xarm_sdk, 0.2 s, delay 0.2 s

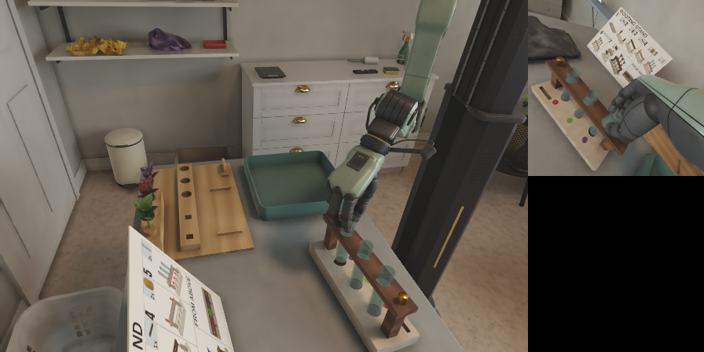R 289 388 170, -2 2 -100, 73 68 0, 20, tips 20 34 148, 31 74 150, 7 73 149, -13 52 68. Base. Camera 459 975 671, 4 -83 -56, -100 -7 3
arm.set_servo_cartesian([288.9, 388.0, 170.3, 180.0, -1.5, 132.9])
arm.set_gripper_position(148)
arm.move_thumb(19.8, 34.1, 148.4)
arm.move_index(30.8, 73.8, 150.2)
arm.move_middle(7.4, 72.7, 149.4)
arm.move_ring(-13.3, 51.9, 67.7)
base.move(0.0, 0.0, 0.0)

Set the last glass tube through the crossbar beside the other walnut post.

arm.set_servo_cartesian([288.7, 387.7, 153.2, 179.7, -1.6, 132.9])
arm.set_gripper_position(39)
arm.move_thumb(23.3, 61.1, 139.5)
arm.move_index(28.3, 58.2, 144.7)
arm.move_middle(7.4, 61.9, 144.2)
arm.move_ring(-13.3, 52.0, 67.7)
base.move(-0.1, 0.0, 0.0)
